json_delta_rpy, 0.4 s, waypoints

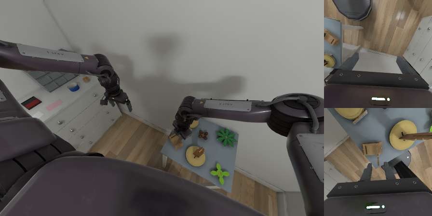R 416 8 202, 0 -1 -100, -63 -78 1, 34. L 427 389 317, 0 0 -100, 0 100 0, 110. Base. Camera 127 27 844, 57 19 -80, 32 -95 0

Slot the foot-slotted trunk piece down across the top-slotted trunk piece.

{"right": {"position": {"x": -1.9, "y": -0.6, "z": -52.0}, "rotation": {"roll": 0.3, "pitch": -0.3, "yaw": 0.6}, "grip": 0.00}, "left": {"position": {"x": 0.4, "y": 0.2, "z": -0.3}, "rotation": {"roll": 0.1, "pitch": -0.1, "yaw": 0.0}}, "base": {"forward": -0.1, "left": 0.2, "turn_left": 0.0}}
